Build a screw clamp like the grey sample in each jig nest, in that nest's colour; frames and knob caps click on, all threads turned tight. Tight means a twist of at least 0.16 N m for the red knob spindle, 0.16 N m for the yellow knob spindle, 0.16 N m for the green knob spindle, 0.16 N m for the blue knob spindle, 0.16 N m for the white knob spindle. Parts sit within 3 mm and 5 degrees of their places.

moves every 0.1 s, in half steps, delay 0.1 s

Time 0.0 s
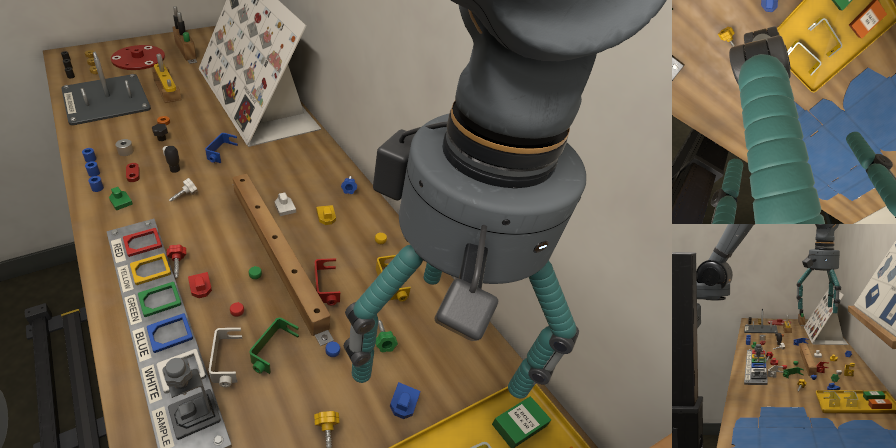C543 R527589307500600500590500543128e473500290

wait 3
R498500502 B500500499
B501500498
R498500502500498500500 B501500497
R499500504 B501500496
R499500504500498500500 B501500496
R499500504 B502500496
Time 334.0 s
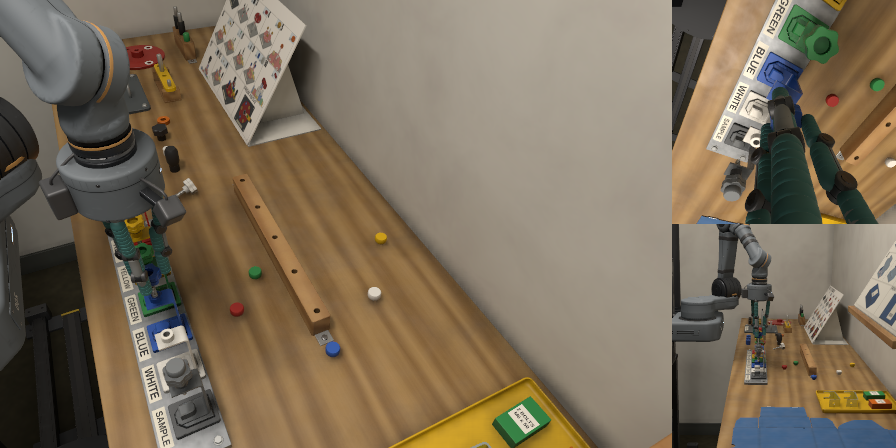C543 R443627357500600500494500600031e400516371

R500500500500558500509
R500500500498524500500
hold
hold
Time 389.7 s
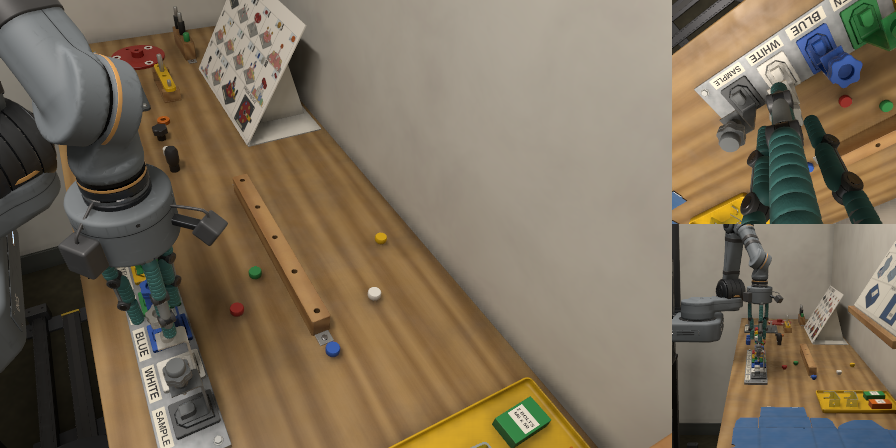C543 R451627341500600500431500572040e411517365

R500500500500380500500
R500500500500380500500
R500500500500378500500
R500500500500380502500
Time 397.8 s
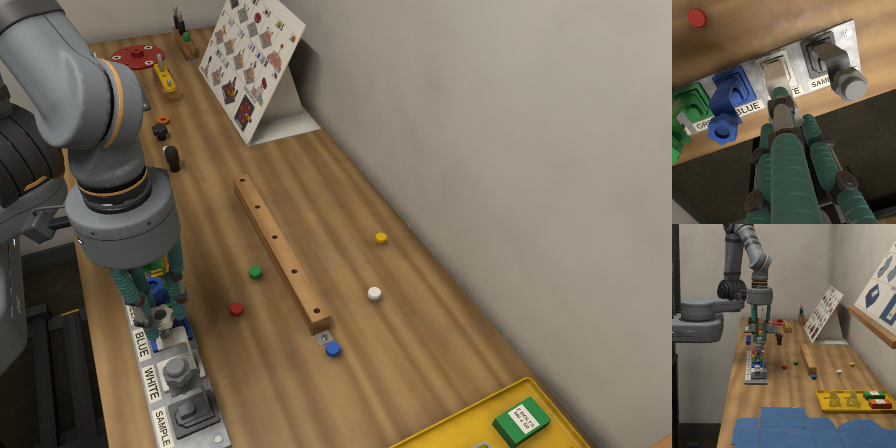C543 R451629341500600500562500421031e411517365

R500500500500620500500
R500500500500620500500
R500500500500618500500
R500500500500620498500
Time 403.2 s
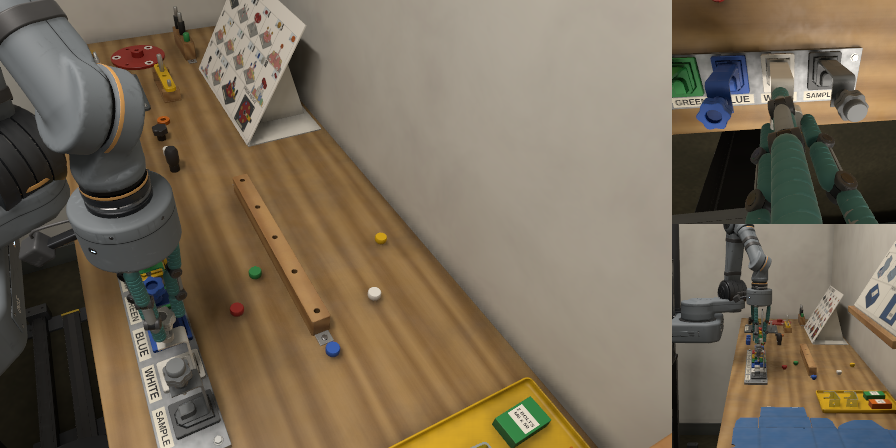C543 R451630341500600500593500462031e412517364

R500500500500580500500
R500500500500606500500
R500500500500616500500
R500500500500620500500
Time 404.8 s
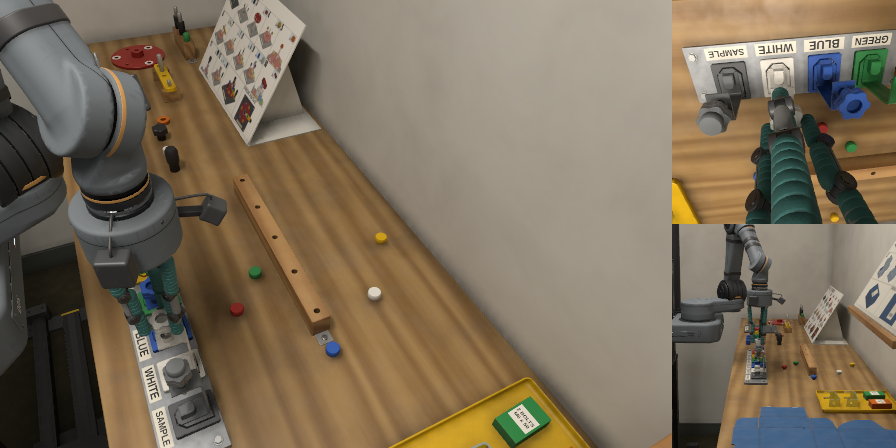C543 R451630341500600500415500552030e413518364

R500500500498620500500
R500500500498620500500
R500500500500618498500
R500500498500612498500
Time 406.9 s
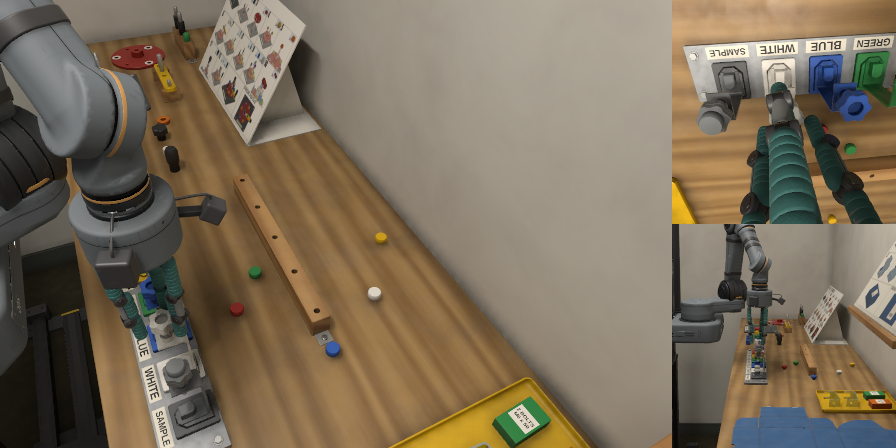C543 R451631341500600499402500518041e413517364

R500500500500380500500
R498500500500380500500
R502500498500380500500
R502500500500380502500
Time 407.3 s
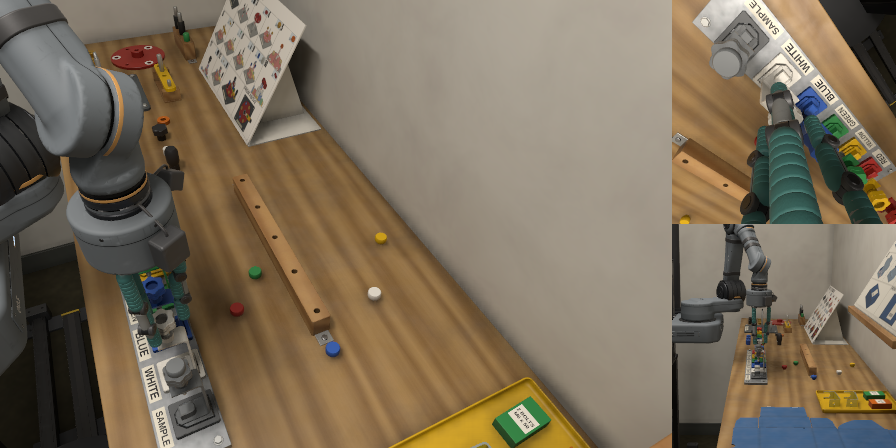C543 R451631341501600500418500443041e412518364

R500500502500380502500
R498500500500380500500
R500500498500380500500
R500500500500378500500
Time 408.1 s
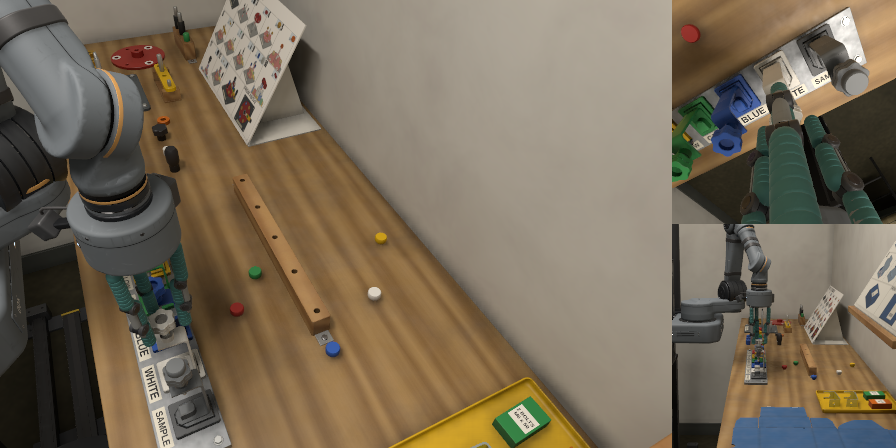C543 R451631341500600500573500432041e413518364

R500500500500440500500
hold
hold
hold
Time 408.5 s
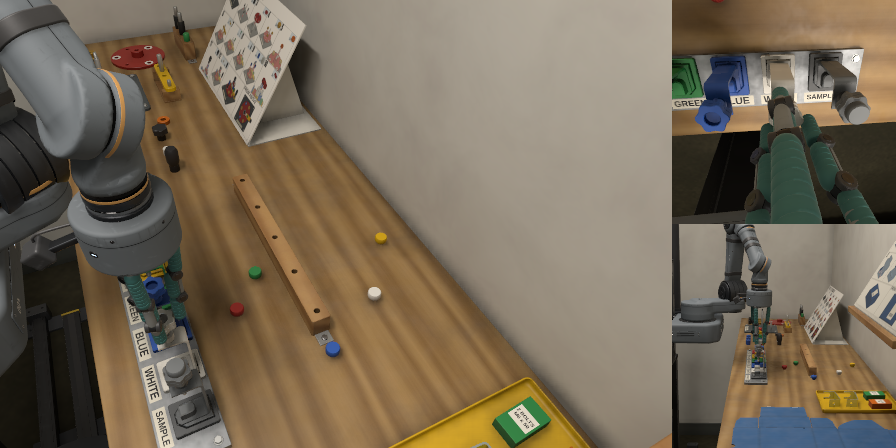C543 R451631341500600500593500462031e413518363

R500500500500500500500
R500500500500506500494
R500500500500542500500
R500500500500582500500
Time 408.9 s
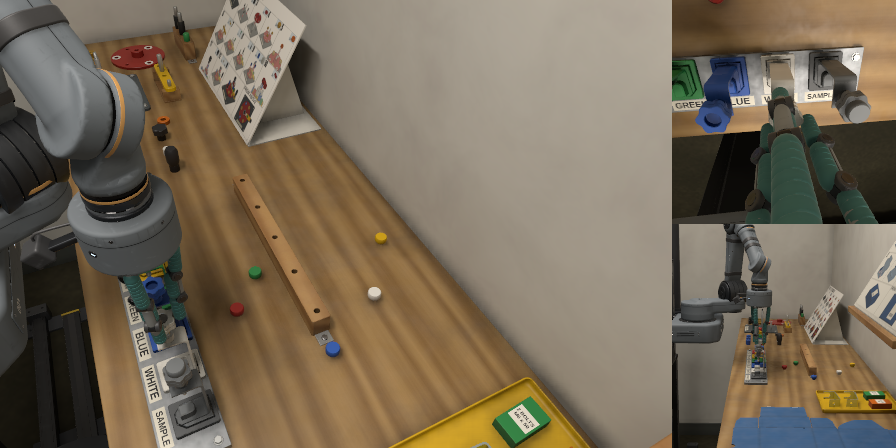C543 R451631341500600500591500458031e413518363

R500500500500606500500
R500500500500616500500
R500500500500620500500
R500500500500620500500
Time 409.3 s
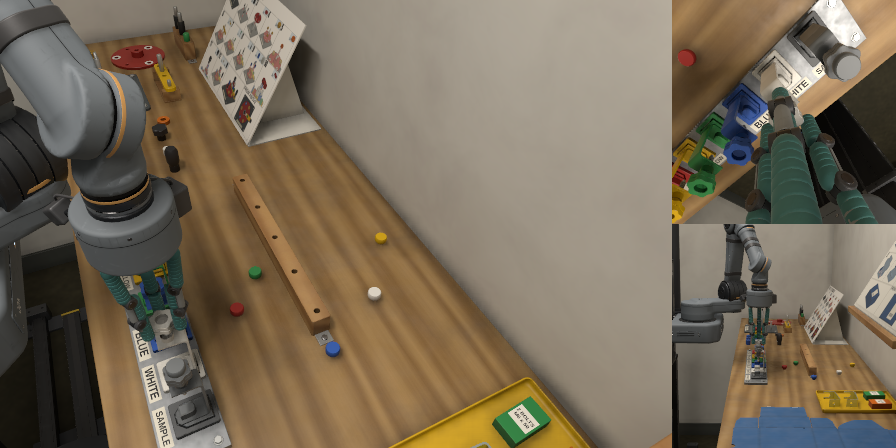C543 R451631341500600500523500403031e413518364

R500500500500620500500
R500500500500618500500
R500500500500620500500
R500500500500620498500
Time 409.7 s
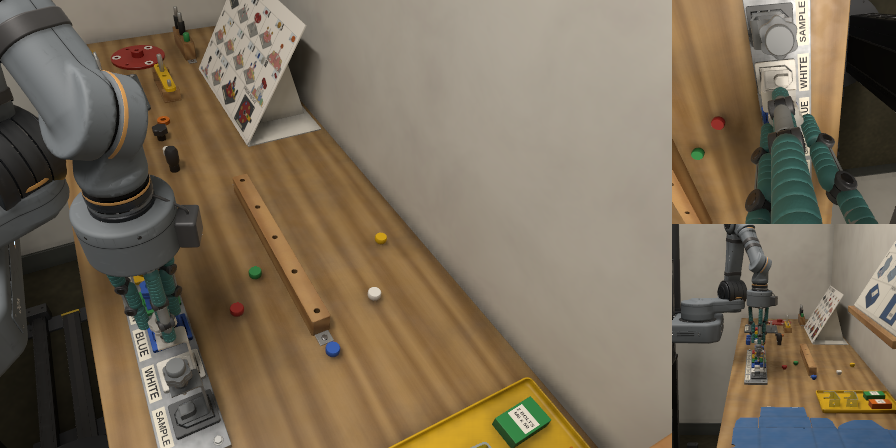C543 R451631341500600500438500421031e413518363

R500500500500620498500
R500500500500618500500
R500500500500620500500
R500500500500620498500
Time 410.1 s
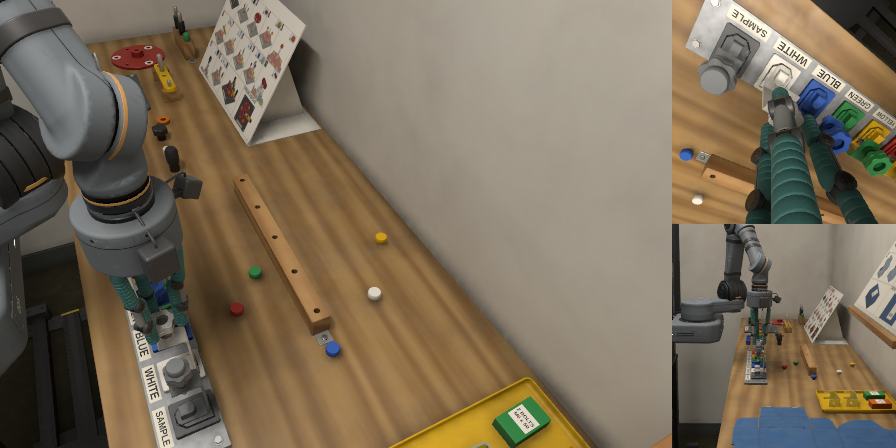C543 R451631341500600500400500499031e413518363

R500500500500620498500
R500500500500618500500
R502500500500620500500
R502500500500620500500
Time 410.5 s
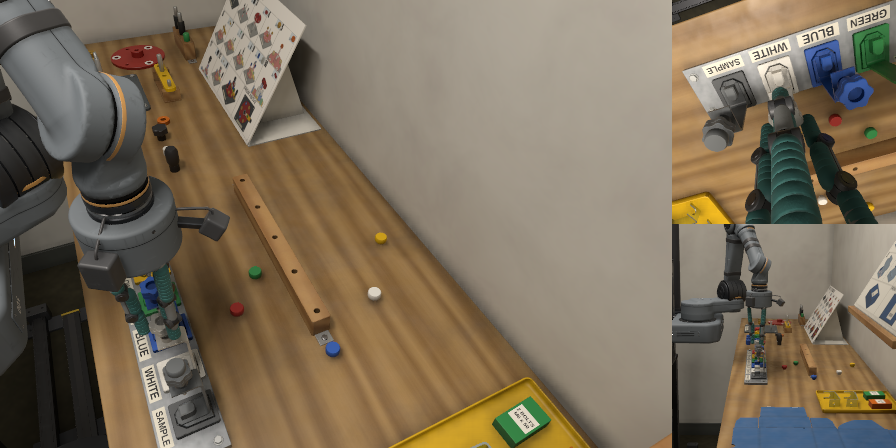C543 R451631341500600500428500569031e413518363

R500500500500618500500
R500500500500618498500
R500500500500612498500
R500500498500600500510
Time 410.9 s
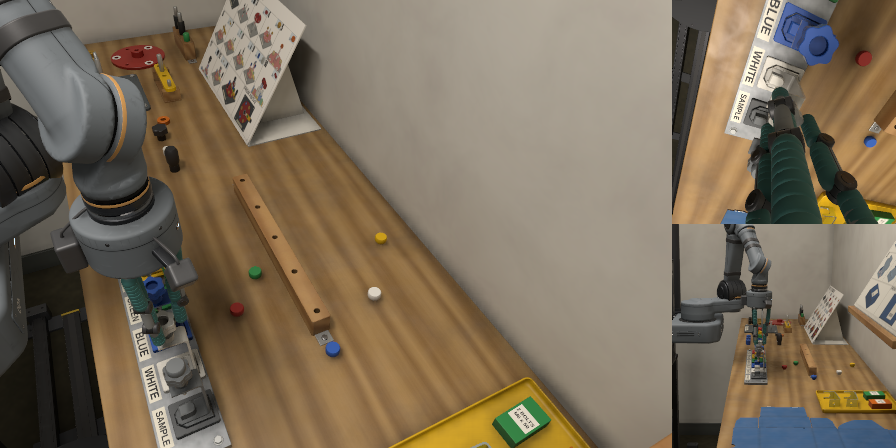C543 R451632341500600500508500600031e413518363

R502500498500564500509
R502500500500526500500
hold
hold
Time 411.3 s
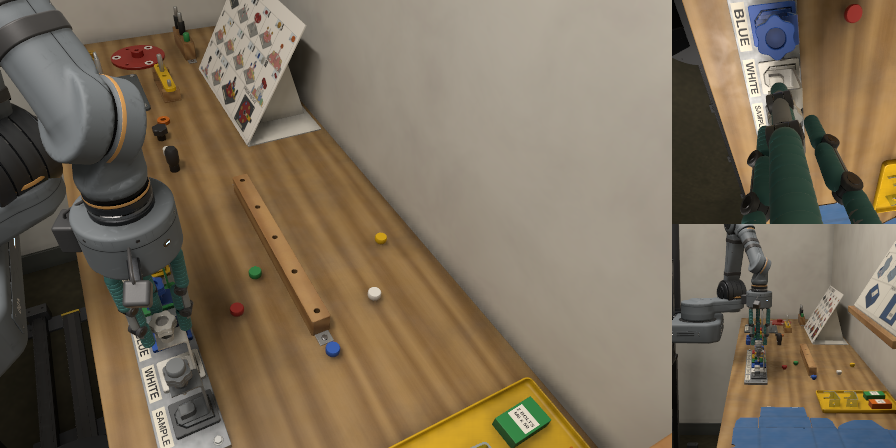C543 R452632341500600500545500589040e414518363

hold
hold
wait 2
R500500500500458500500
R500500500500414500500
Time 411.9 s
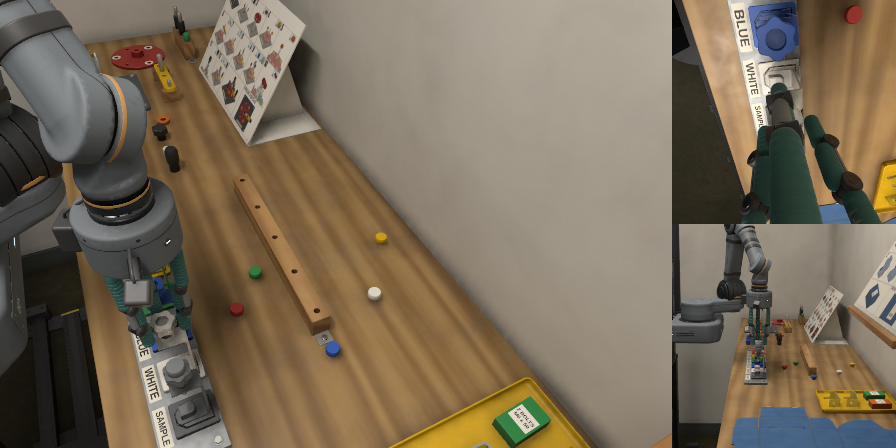C543 R451632341500600500534500594040e414518363

R500500500500392500500
R500500498500386500500
R500500500500382500500
R500500500500380500500
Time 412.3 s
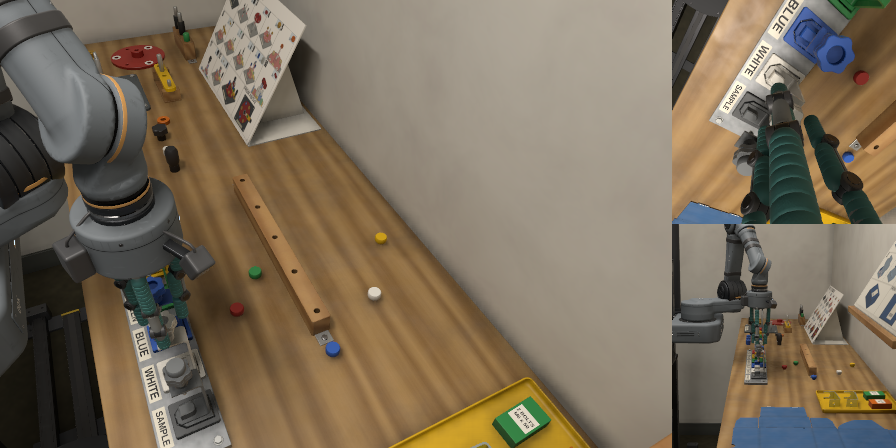C543 R451632341500600500463500593040e414518363

R498500500500380500500
R498500500500378500500
R500500500500378500500
R502500500500382500500
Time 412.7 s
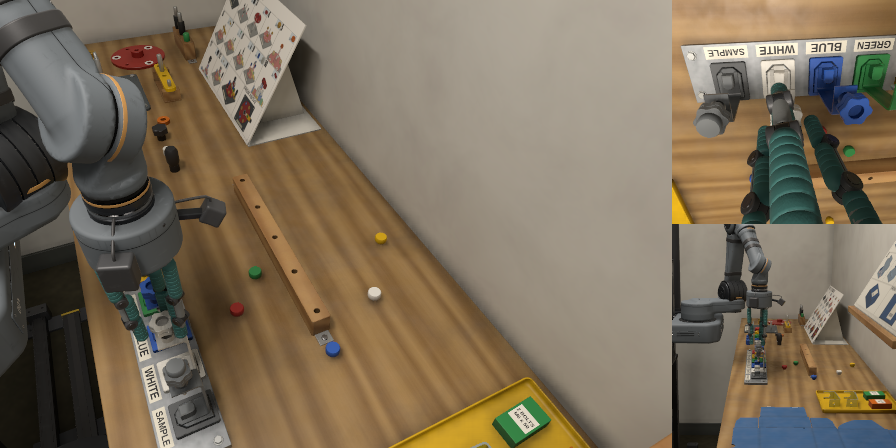C543 R451632341500600500404500528040e414518363

R500500500500380500500e499504504
R498500500500380500500
R498500500500380500500
R502500498500380500500
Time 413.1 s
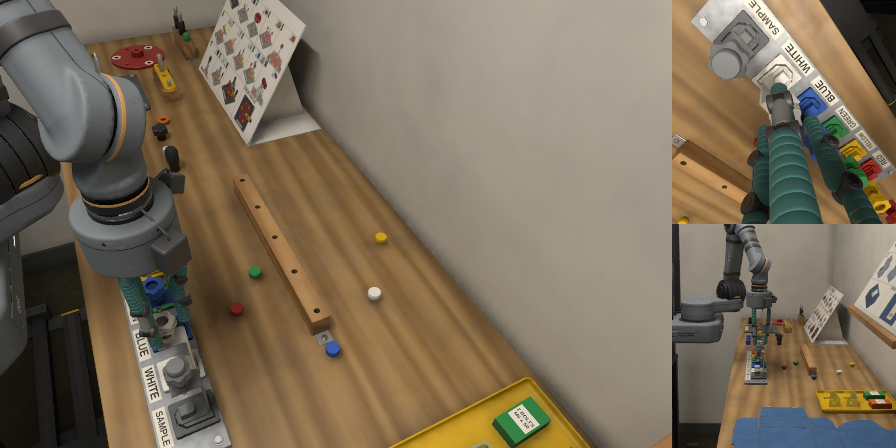C543 R451632341500600500418500443040e413518364

R502500498500380500500
R500500500500380500500
R498500502500380500500
R500500500500380500500
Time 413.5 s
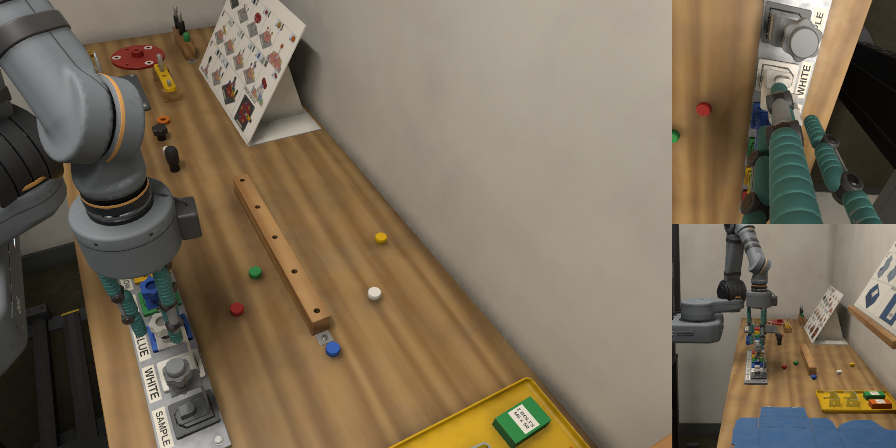C543 R451632341500600500505500400040e413518363

R500500500500380500500
R500500500498380502500
R500500500498388500500
R500500500500402500487
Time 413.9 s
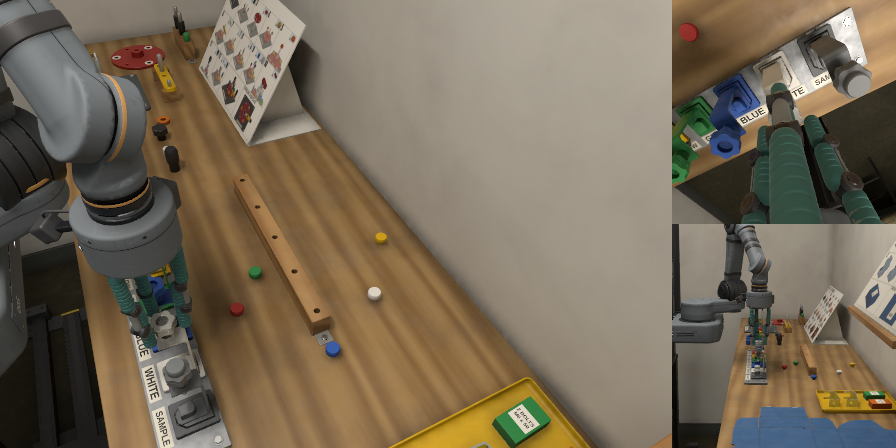C543 R451632341500600500580500440040e413518363

R500500500500440500500
R500500500500478502500
hold
hold
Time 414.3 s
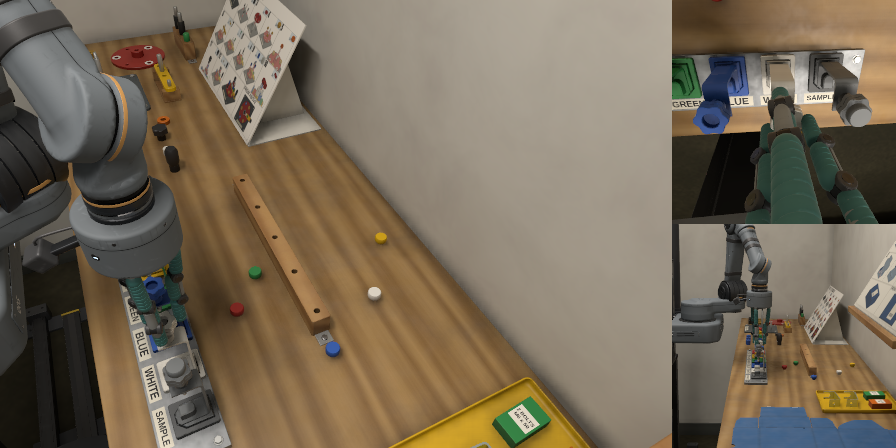C543 R451632341500600500593500463031e414518363

hold
R500500500500508500495
R500500500500542500500
R500500500500582500500
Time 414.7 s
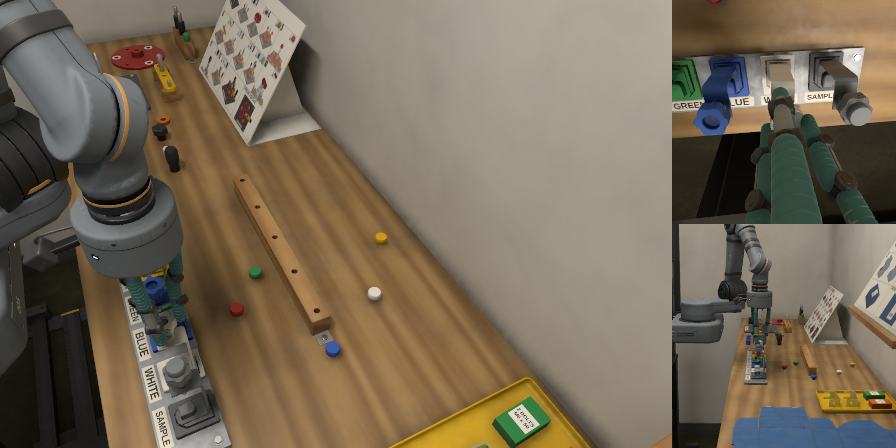C543 R451632341500600500587500451030e414518363

R500500500500606498500
R500500500500614498500
R500500500500618500500
R502500500500620500500
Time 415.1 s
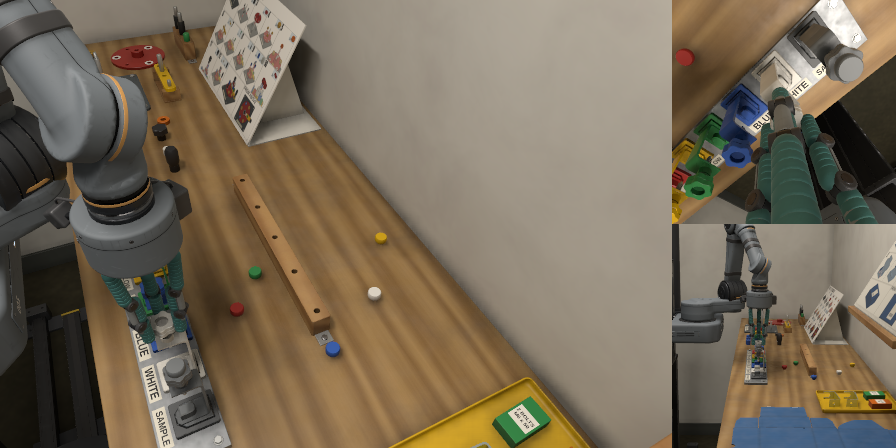C543 R451632341500600500534500406030e414518363

R500500500500620498500
R500500500500620498500
R500500500500620498500
R502500500500620498500
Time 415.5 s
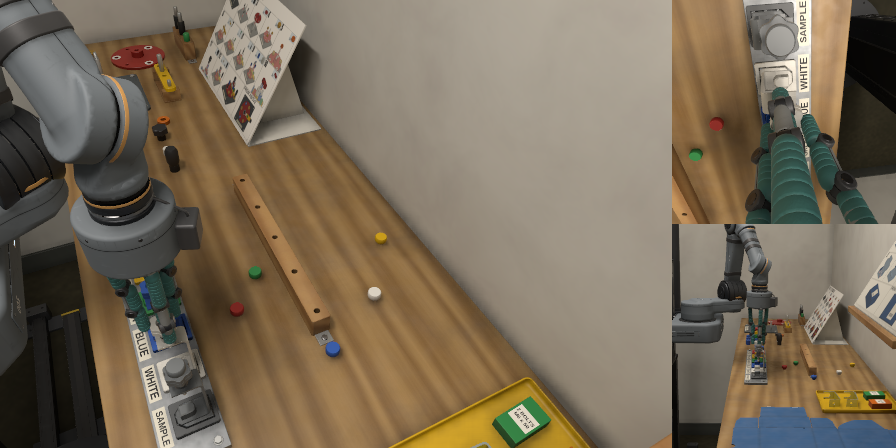C543 R451632341500600500448500415030e414518363

R500500500500620498500
R500500498500620498500
R500500498500618498500
R502500500500620500500
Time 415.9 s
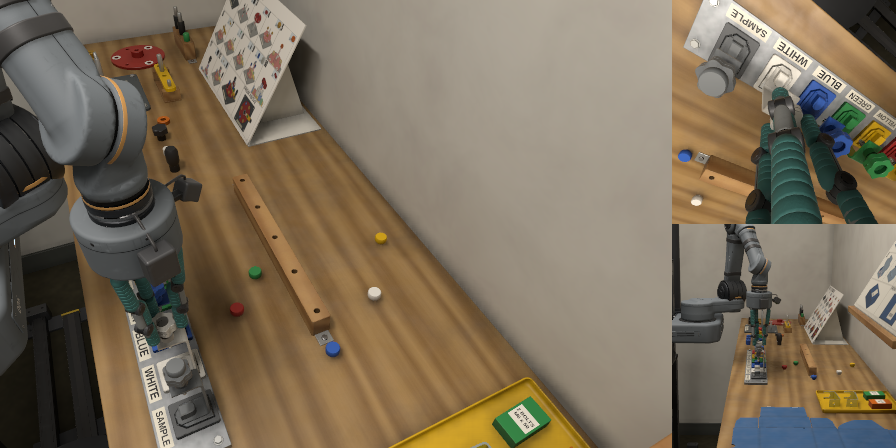C543 R451632341500600500401500487030e414518363

R502500500498620500500
R500500500498618500500
R500500498498620498500
R500500498500620498500
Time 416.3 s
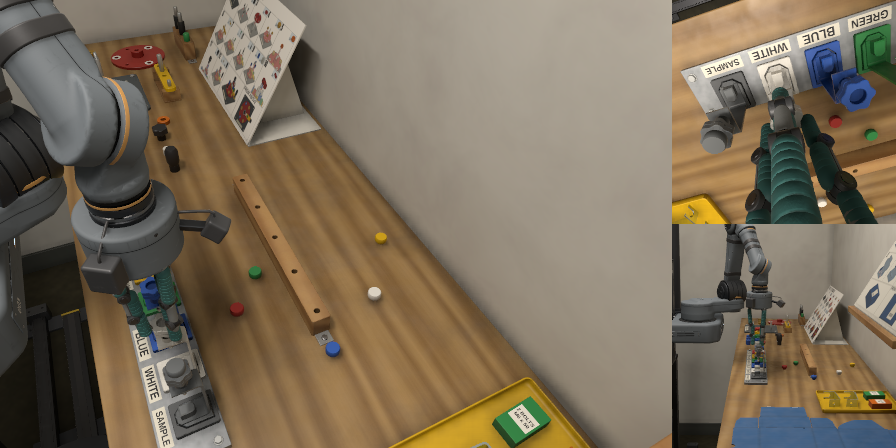C543 R451633341500600500436500577030e414518363

R500500498500618500500
R500500500498618500500
R500500500498612500500
R500500500500600500510
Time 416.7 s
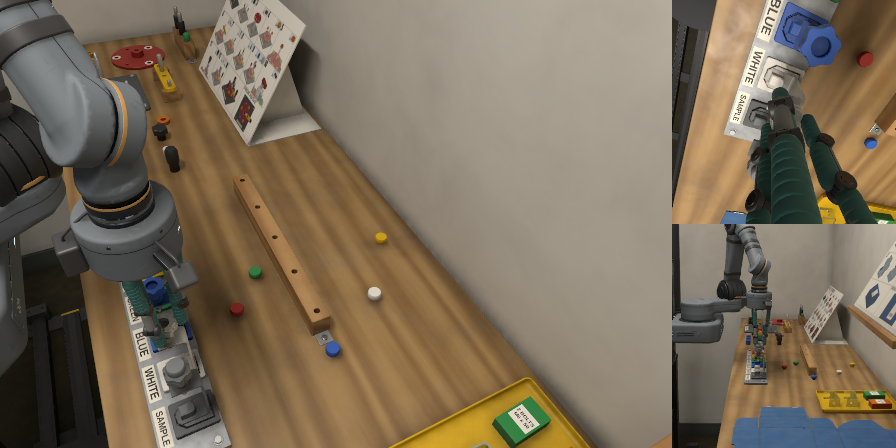C543 R451633341500600500507500600030e414518363

R500500500500562500509
R500500500500526500500
hold
hold
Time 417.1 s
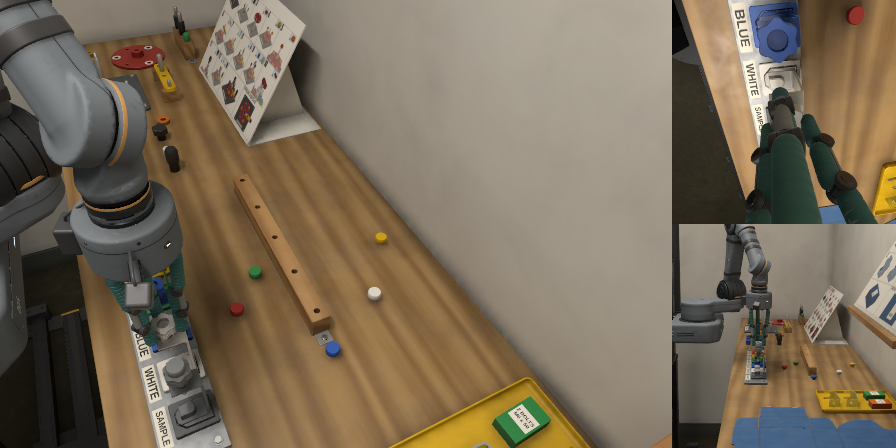C543 R451633341500600500545500589031e414518363

hold
hold
R500500500
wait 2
R500500500500458500500
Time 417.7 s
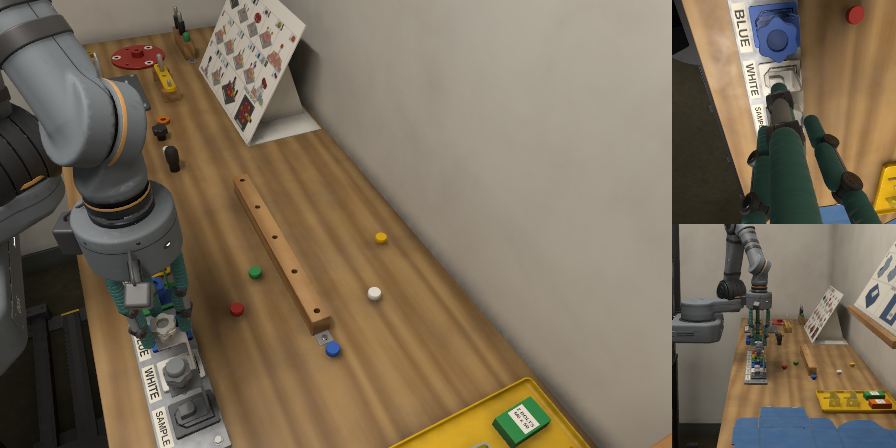C543 R451633341500600500544500590040e414518363

R500500500500416500500
R500500500500394500500
R500500500500386500500
R500500500500384500500
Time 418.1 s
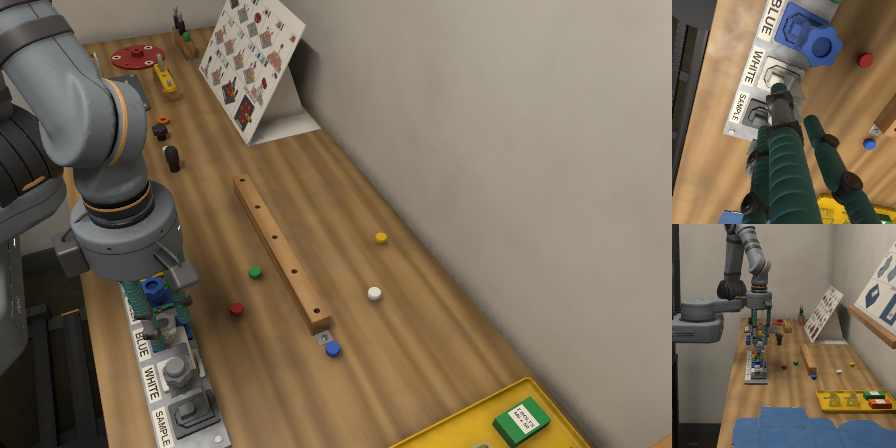C543 R451633341500600500485500599040e414518363

R500500500500382500500
R500500500500382500500
R500500500500384500500
R500500500500382500500e497504505
